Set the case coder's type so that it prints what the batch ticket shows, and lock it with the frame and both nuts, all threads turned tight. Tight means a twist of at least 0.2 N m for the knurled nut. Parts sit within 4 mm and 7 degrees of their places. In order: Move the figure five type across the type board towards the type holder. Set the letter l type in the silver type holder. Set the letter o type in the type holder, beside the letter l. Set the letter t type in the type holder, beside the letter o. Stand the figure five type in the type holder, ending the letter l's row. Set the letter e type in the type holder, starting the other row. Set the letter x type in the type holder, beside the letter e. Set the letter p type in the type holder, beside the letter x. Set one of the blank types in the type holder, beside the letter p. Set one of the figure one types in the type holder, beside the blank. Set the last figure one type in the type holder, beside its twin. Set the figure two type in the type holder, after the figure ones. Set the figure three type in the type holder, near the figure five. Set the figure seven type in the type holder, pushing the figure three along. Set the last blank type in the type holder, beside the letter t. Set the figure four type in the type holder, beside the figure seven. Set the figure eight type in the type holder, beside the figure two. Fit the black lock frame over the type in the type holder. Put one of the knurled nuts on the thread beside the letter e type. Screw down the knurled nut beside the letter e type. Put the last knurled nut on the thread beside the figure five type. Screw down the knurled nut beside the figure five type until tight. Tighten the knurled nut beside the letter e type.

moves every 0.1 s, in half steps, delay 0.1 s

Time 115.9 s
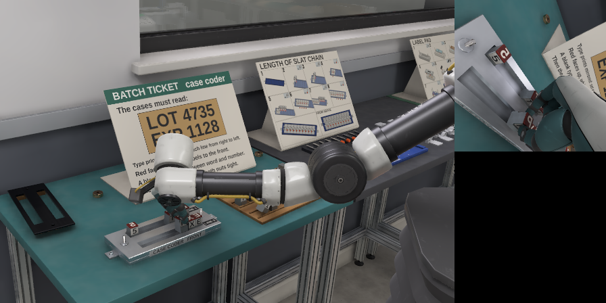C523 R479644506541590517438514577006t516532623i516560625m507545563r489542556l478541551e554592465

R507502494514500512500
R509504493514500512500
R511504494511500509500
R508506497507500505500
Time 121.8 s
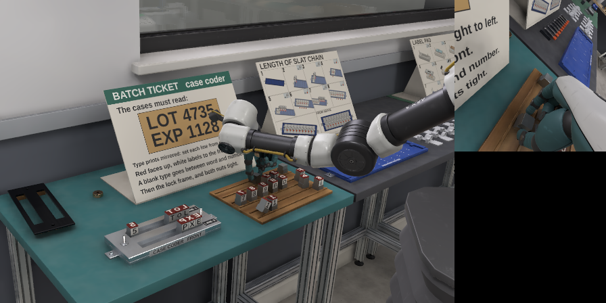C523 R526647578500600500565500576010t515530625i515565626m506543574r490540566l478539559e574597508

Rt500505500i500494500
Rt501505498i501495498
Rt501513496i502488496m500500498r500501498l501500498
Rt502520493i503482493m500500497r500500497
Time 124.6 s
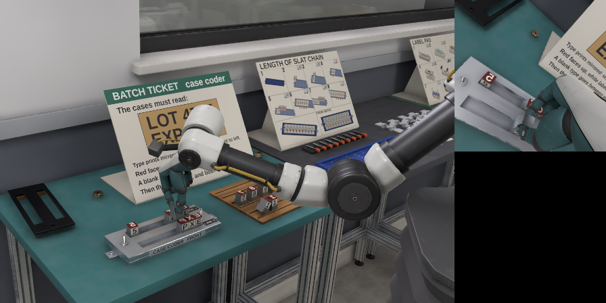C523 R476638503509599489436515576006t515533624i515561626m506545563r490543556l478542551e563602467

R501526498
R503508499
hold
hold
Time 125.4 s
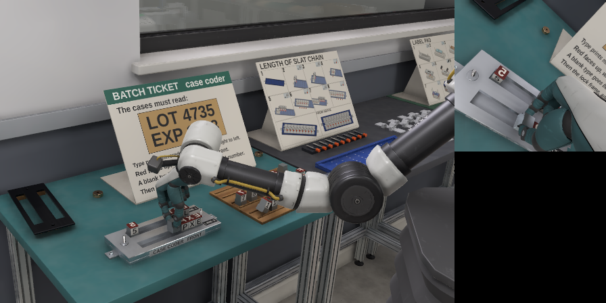C523 R476644503508599489437514576006t515533624i515561626m506545563r490543556l478542551e564603467

R504508502502504501500
R502504501504502502500
R502502501508502506500
R506502496512500512500
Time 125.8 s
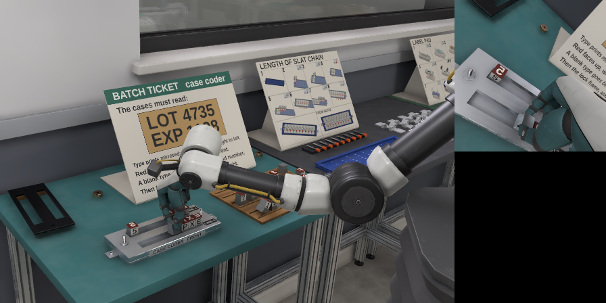C523 R476645503507599492438511578006t515533624i515561626m506545563r490543556l478542551e565603467

R509504493514500512500
R509504493512500512500
R506504496508500508500
R506506500
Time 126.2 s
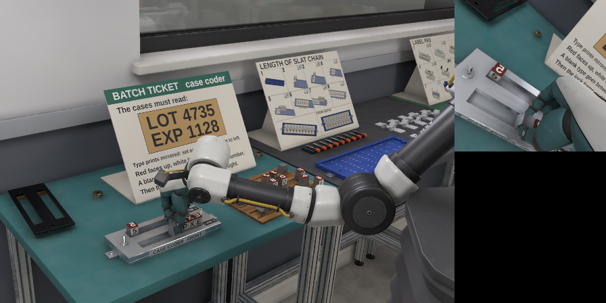C523 R477647503500600499438500578005t514533624i515561626m506545563r490543556l478542551e570607463

hold
R504500500
hold
hold
Rt501511497i502489497
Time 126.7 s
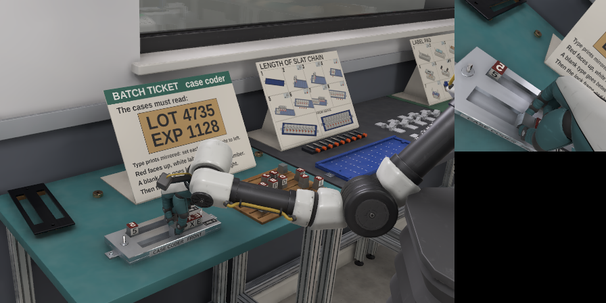C523 R477648503499600499437500578006t515533624i515561626m506545563r490543556l478542551e570608464

Rt500501500i500499500
Rt500498500i500502500
Rt500496500i500504500
Rt500495499i500505499m500500502r500499502l500499501
Rt500496500m500498504r500498504l501498503
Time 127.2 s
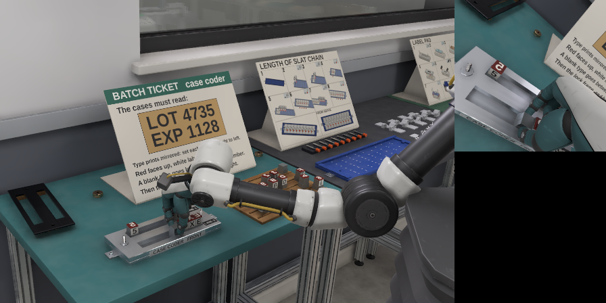C523 R477648503499600500438500578012t515529624i516565625m506545563r490543556l478542551e570608464

Ri499504500m500499508r501497505l501498506
Rm500500505r500499506l500500504
R501486498i499500500m500500502l500500502
R501462498i500499500m500500502r500501503l500500502
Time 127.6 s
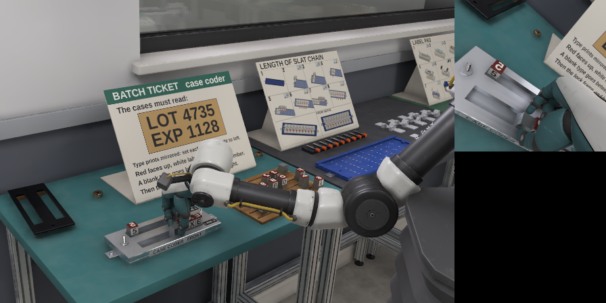C523 R477647503500600499438500578015t515526625i515568625m507544570r490541563l478540556e570608464

R515444506499500502500r500500502
R544442525495500507500m500500502r500500502
R577456545492498510500i500499500m500500502l500500501
R596470560490498513500m500500502r500499501
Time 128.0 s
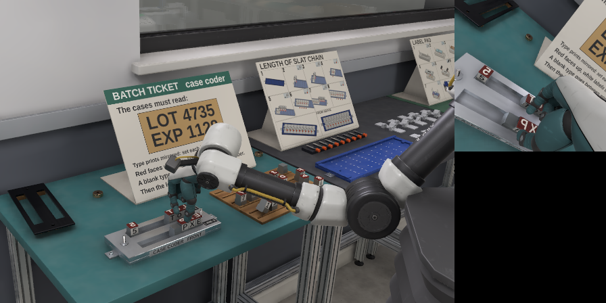C523 R484638508496600497437500578015t515526625i515568625m507543572r490541565l478540558e575611466

R605482565489498515500m500500502
R605488565488498514500l501500501
R607488566488498514500
R605488565488498514500l501499501
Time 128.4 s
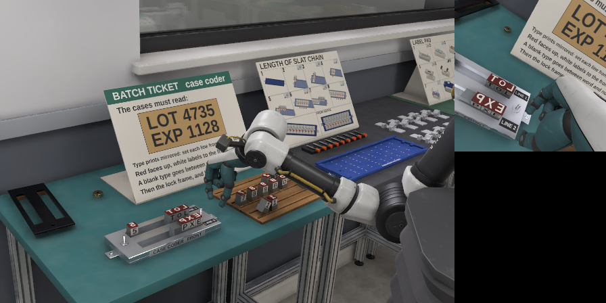C523 R504635521486598489436499577015t515526625i515567625m507543574r490540566l479540559e597619483

R600490561488498514500
R588490554488498512500
R580492548489498511500
R569496542492498510500
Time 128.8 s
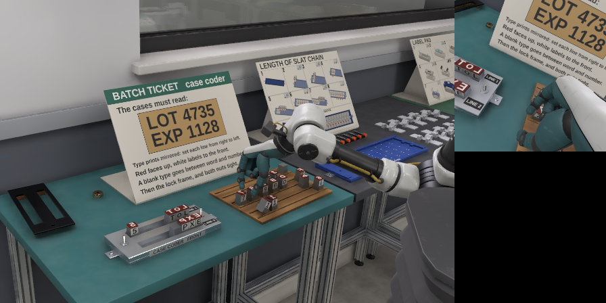C523 R522634532477596482436499576015t515526625i515567625m507543574r490540566l479539560e626611511

R561502536492498508500
R550506530492500508500
R536518522493500506500
R523526512
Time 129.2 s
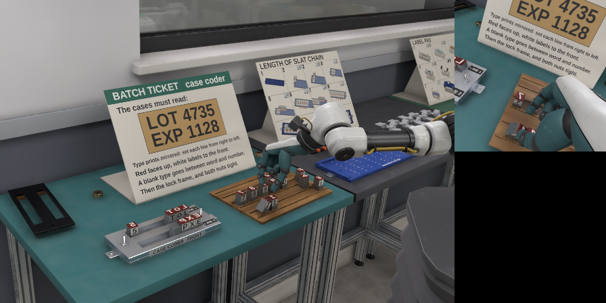C523 R532635538472593477435500576015t515526625i515567625m507543574r490540566l479539560e643588531

R511522505
R502508501
R498500499
hold
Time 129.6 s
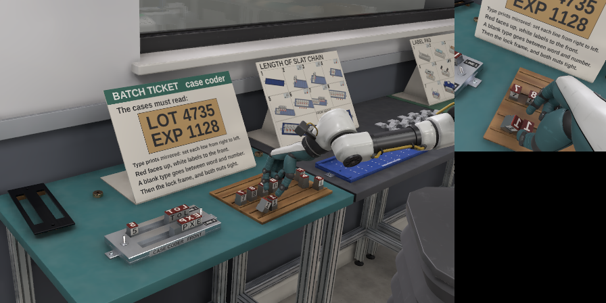C523 R534639539472593476435500576015t515526625i515567625m507543574r490540566l479539560e645587531

hold
hold
hold
R494498498
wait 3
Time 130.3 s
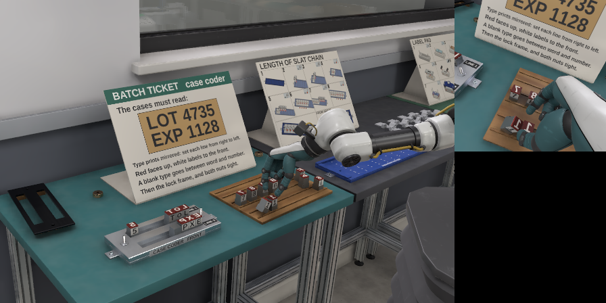C523 R533639539472593476435500576015t515526625i515567625m507543574r490540566l479539560e644588531

R493504495503502497500
R489508489505506493500
R486512486
R489512489503502497500
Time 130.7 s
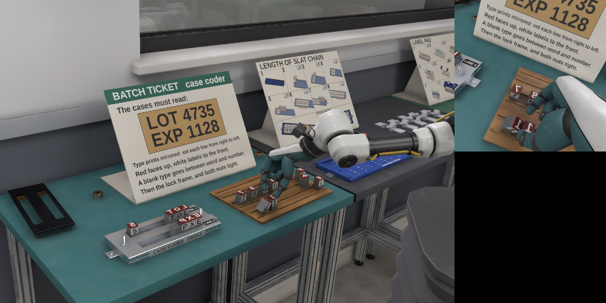C523 R532640538474594478437500578015t515526625i515567625m507543574r490540566l479539560e641598524

R492516494
R492518494
R494518493
R496514494
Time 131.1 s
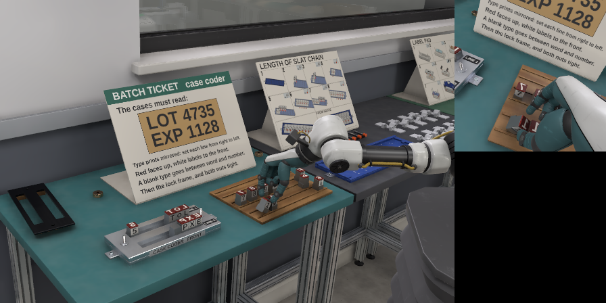C523 R531644537474594480437500578015t515526625i515567625m507543574r490540566l479539560e639603518

R495508496500500500500
hold
R499500497
hold
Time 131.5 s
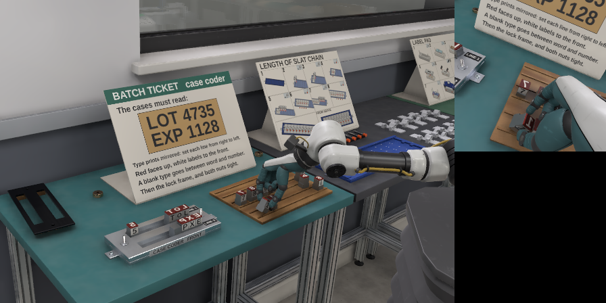C523 R530646537474594479437500578015t515526625i515567625m507543574r490540566l479539560e639605516

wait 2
Rt500506500i500495500
hold
Rt500506500i500495500
Rt500505500i500495500
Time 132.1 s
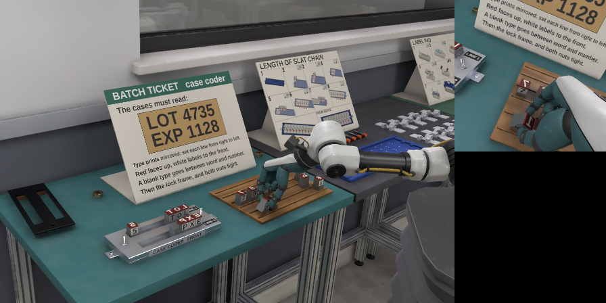C523 R531646537474594479437500578008t515531625i515563626m507543574r490540566l479539560e639605516

Rt501504499i501496499
Rt501511496i502489496m500500498r500501498l500500498
Rt502518493i503482493m500500497r500500497
Rt502520493i503481493m500500497r500500497l501500497
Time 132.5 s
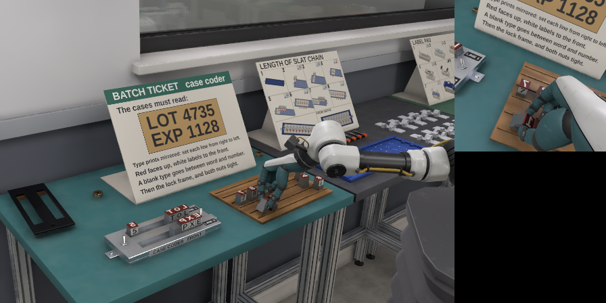C523 R531646537474594479437500578006t515532624i516561625m507544573r490540565l479539559e639605516

R499484497m500500497r500500497
R499460497m500500497r500500497l501501497
R485440489502500496500m500500497r500500497
R464430476504500491500m500500497r500500497l500500498
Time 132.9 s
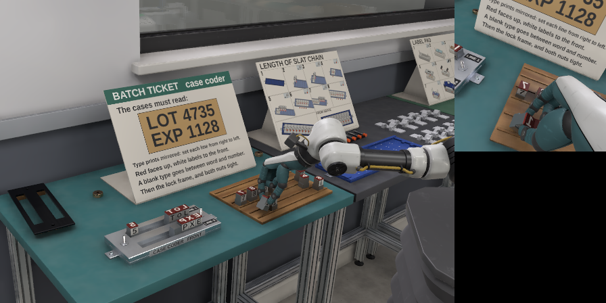C523 R531641537474594480437500578005t515533624i515561625m507544569r490540561l479540555e638602520

R441440465505500487500m500500497r500501497l500500498
R426462454509498484500
R418482448510498482500m500500497r500501498l500501498
R410492441509498478500
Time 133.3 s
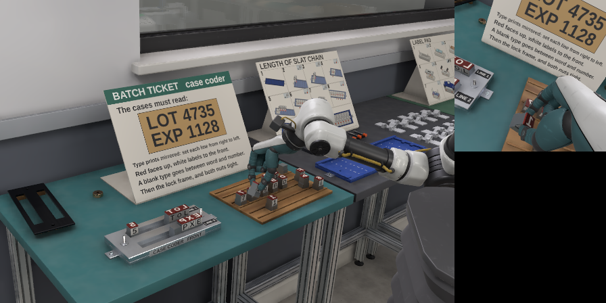C523 R520632530483597483437502577005t515533624i515561625m507544565r490541558l479540553e614616502

R401494435511498474500
R395492430513496475500m500501499r499501499l500501499
R393494429513496475500
R394494432513496475500
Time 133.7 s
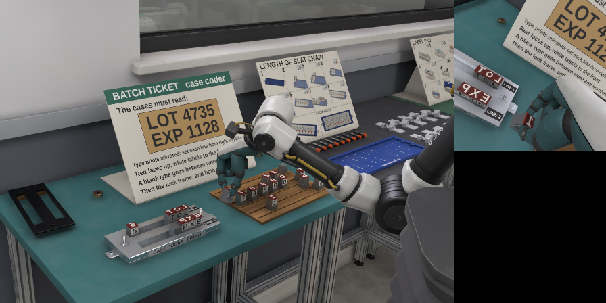C523 R501631518499599490436507576005t515533624i515561625m507544563r490541557l478541551e582614477

R394494432513496475500r500502499
R400496433514496478500
R409500438513496479500
R425514447510496482500
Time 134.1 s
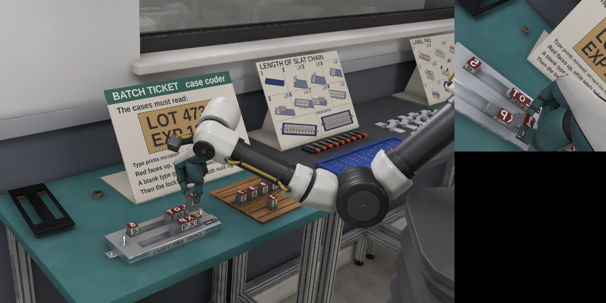C523 R481631506516599498435512575005t515533624i515561625m507545563r490543556l478542551e561600466

R439530459507496488500
R461546473506498492500
R484548487
R500538496500500500500
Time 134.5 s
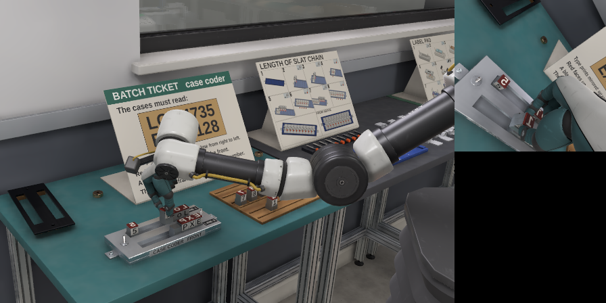C523 R470638499525597503435514575005t515533624i515561625m507545563r490543556l478542551e553591464

hold
hold
hold
R501498498
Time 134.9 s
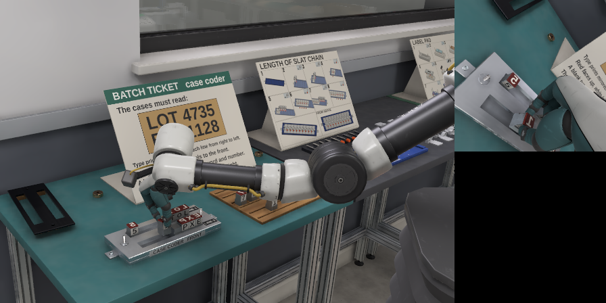C523 R471641499525597503435514575005t515533624i515561625m507545563r490543556l478542551e554591464

hold
R503498499500502500500
R508500501502508501500
R510504502502510501500
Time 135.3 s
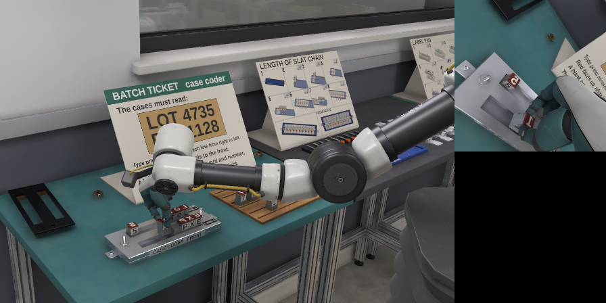C523 R470642499525597503436514575005t515533624i515561625m507545563r490543556l478542551e554591464

R507506499
R503506499
R500504500503500503500
R500500500508500508500
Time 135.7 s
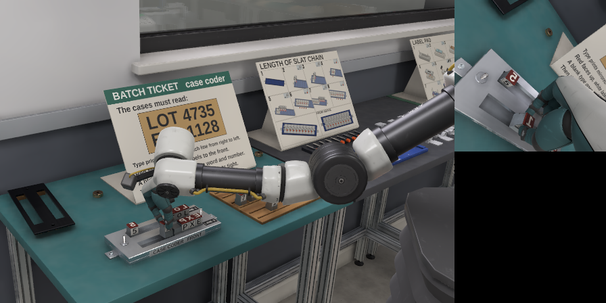C523 R471644500525597503438514578005t515533624i515561625m507545563r490543556l478542551e554592464

R507502494512500512500
R509502493514500512500
R509506493513500510500
R506504496508500506500
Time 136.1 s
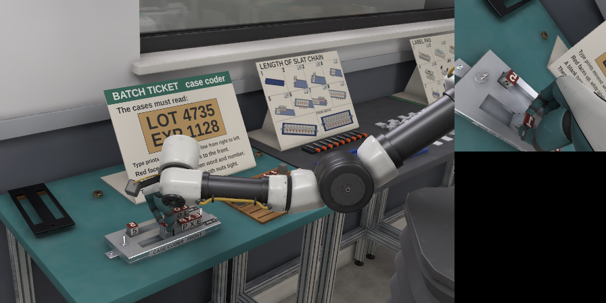C523 R472645500518598510438503578005t515533624i515561625m507545563r490543556l478542551e558597461

R507506499
R508502501
hold
R504498500
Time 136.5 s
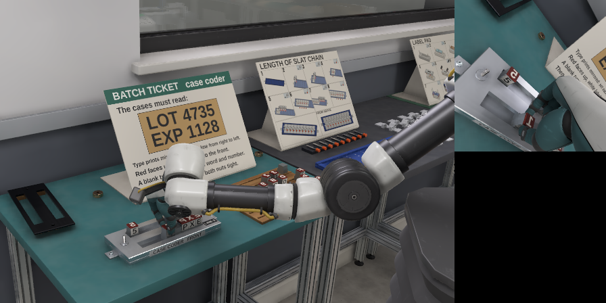C523 R473646500516598512438500578005t515533624i515561625m507545563r490543556l478542551e560598461

hold
hold
Rt502512496i502489496
Rt500502500i500498500
Rt500498500i500502500
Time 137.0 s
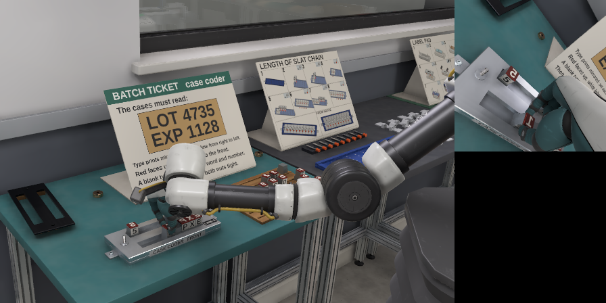C523 R473646500516598512438500578006t515532624i516562625m507545563r490543556l478542551e560598461

Rt500496500i500504500
hold
hold
Rt500498500m500499505r500499502l501498502
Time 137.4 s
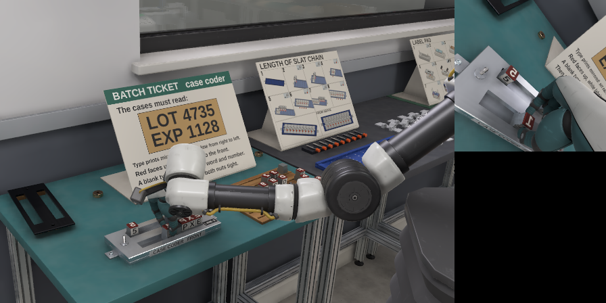C523 R473646500516598512438500578012t515529624i516565625m507545563r490543556l478542551e560598461

Ri499501500m499499506r500498506l500498505
R502488496m499500506r500498504l501498505
R503468499m500500504r500497504l500499503
R515452506501500503500m500501503r500498504l500500502
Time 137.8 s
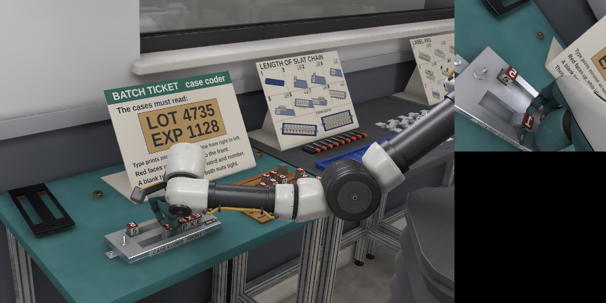C523 R473644500516598512438500578013t515527624i515567625m506544570r490541561l479539556e560598460

R542450524498498504500m500500502l500500502
R571462543496498505500m500500502
R589474557495498507500m500500502r500501502l501500502
R596484562495498507500m500500502
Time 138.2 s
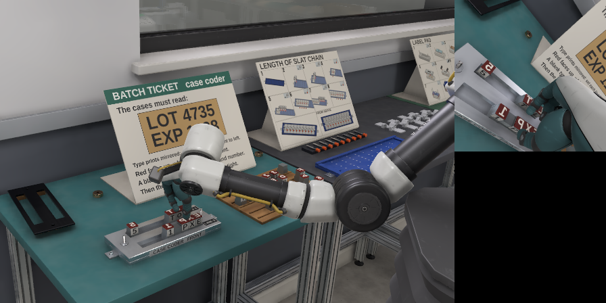C523 R484637507512599511437500578013t515527624i515567625m507544572r490540565l479539558e569607463

R598488562495496507500m500500502
R596488562495496507500l500500501
R596488562493498506500
R596490562493498506500
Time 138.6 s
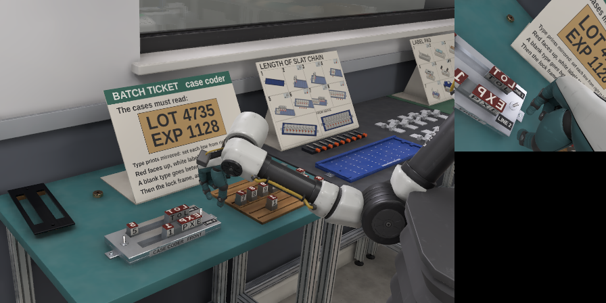C523 R503635519507599507435499576013t515527624i515567625m507544574r490540566l479539560e585616473

R598490562495498507500
R596490562495498507500
R594490561495498507500
R587494556494496504500
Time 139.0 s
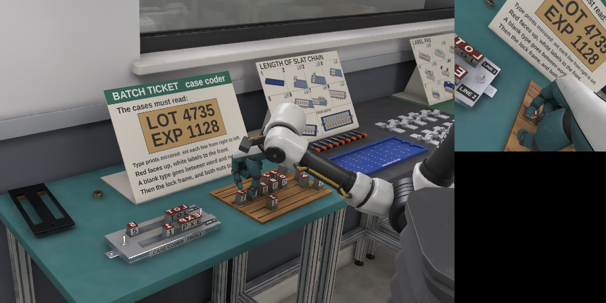C523 R521634532502600504434499575013t515527624i515567625m507544574r490540566l479539560e606619492

R578502548494496504500
R562510539
R540522523497500503500
R520526510
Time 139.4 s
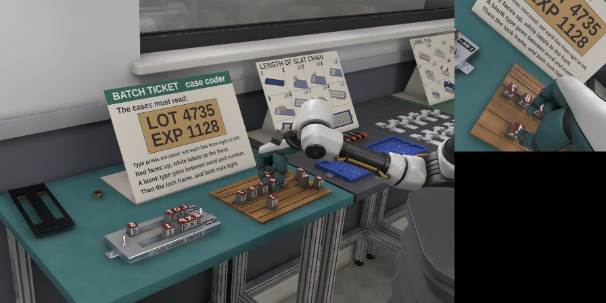C523 R534636540500600501433500574013t515527624i515567625m507544574r490540566l479539560e627611511

R506518502
hold
R498498499
hold
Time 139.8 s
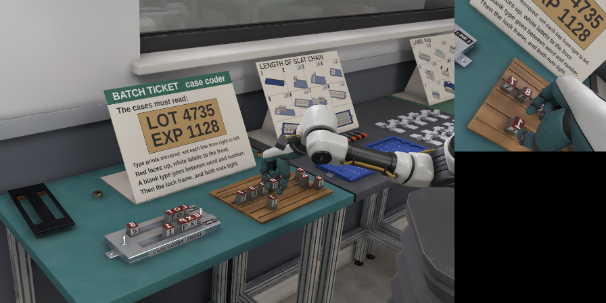C523 R534639541500600500433500574013t515527624i515567625m507544574r490540566l479539560e629610512

hold
hold
R497506497
R496516494
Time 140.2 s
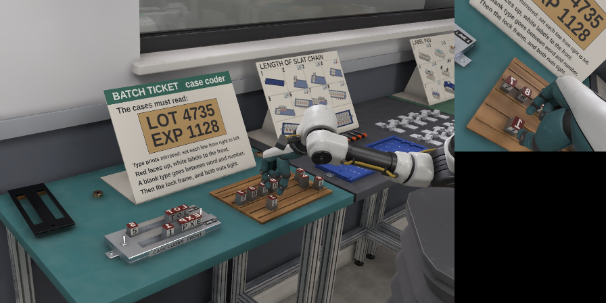C523 R535639541500600500433500574013t515527624i515567625m507544574r490540566l479539560e629610512

R498522495
R499522497
R501518498
R498514499
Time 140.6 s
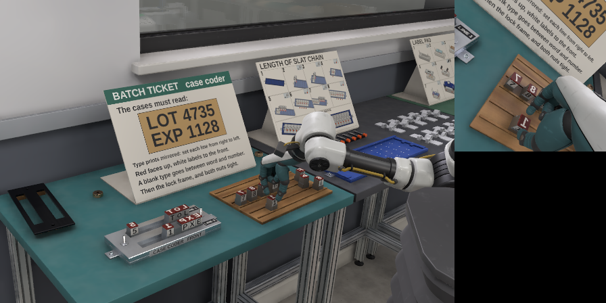C523 R534644540500600500433500574013t515527624i515567625m507544574r490540566l479539560e629612509

R499508497
R499504497
hold
hold
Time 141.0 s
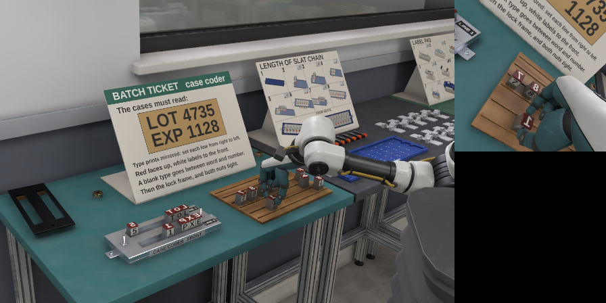C523 R534645540500600500433500574013t515527624i515567625m507544574r490540566l479539560e629613508

hold
Rt500505500i500495500
hold
Rt500505500i500495500
Rt500502500i500495500
Rt501504499i501495499
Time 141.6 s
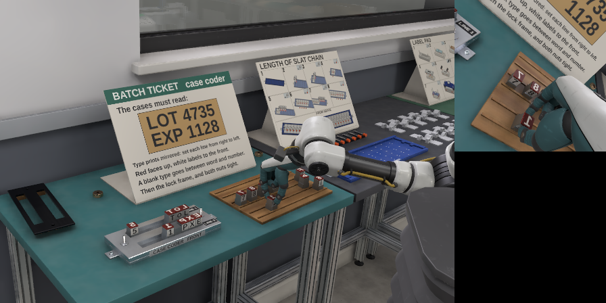C523 R534645540500600500433500574008t515531625i515563626m507544574r490540566l479539560e629613508

Rt501512496i502488496m500500497r500500498l500500498
Rt502519493i503482493r500500497l501500497
Rt502520493i503482493m500500497r500500497
R499484497t502520493i503481493m500500497r500500497l501501497
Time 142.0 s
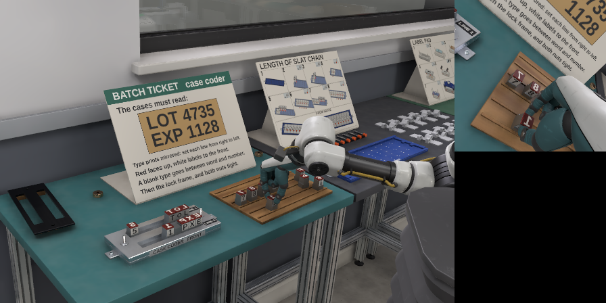C523 R534646540500600500433500574005t515533624i515561625m507544572r490540563l479539557e629613508

R499462497m500500497r500500497
R489438491m500500497r500500497l500500498
R474426480499500497500m500500497r500500497l500500498
R447434465
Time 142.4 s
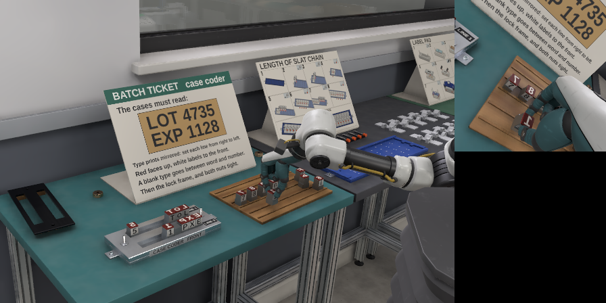C523 R533638540500600500433500574005t515533624i515561625m507544568r490540560l479540555e625612510

R421458450497502497500m500500497r500501498l500501498
R403480436495502496500
R396492428495500496500m500500497r499501498l500501498
R396494428496500494500
